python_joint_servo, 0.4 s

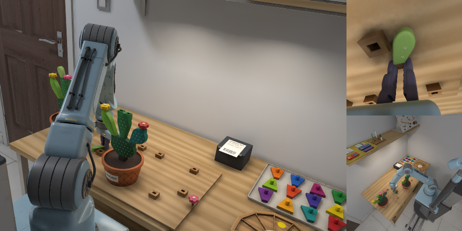R joints -29 48 6 103 -16 33 37, 494 282 788, 0 1 -100, 11 99 1, 11. Torso joints 491. Camera -291 -461 1439, 79 44 -42, 52 -85 10
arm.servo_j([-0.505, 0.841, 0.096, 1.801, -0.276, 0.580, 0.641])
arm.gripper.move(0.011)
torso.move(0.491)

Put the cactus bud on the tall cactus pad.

arm.servo_j([-0.507, 0.832, 0.097, 1.797, -0.278, 0.596, 0.638])
arm.gripper.move(0.000)
